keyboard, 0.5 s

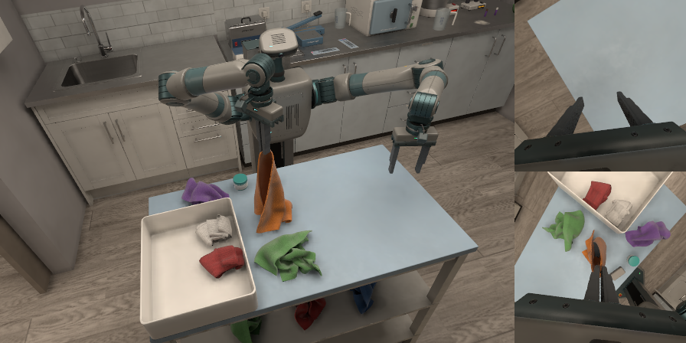R -23 626 819, 0 100 0, -68 0 73, 4. L 466 801 883, 0 100 0, -100 0 6, 80. Base. Camera 1761, -5 66 75, 100 7 0

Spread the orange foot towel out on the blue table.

R> r49 s1 z2 L> r50
